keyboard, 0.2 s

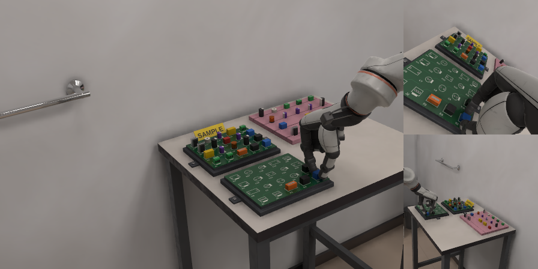R 231 608 1008, -2 100 1, -46 -2 89, 3, tips 21 49 176, 23 83 178, 9 64 89, -14 61 79, -31 59 72. Base. Camera 654, -4 44 90, 100 8 0

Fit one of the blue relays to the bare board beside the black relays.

> z2 thumb 0 -2 0 index 0 1 0
